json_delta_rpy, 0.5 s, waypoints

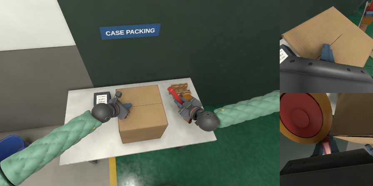R 670 -91 313, 85 20 -48, -42 81 -40, 22. L 707 183 294, 38 -65 -66, -86 -50 0, 0. Camera 344 235 1014, 51 -15 -85, -24 -97 3

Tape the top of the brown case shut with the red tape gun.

{"right": {"position": {"x": 14.6, "y": 24.2, "z": 52.9}, "rotation": {"roll": 12.0, "pitch": -13.7, "yaw": -14.0}, "grip": 0.00}, "left": {"position": {"x": -0.2, "y": 0.3, "z": -2.6}, "rotation": {"roll": 0.3, "pitch": 0.3, "yaw": -0.1}}}
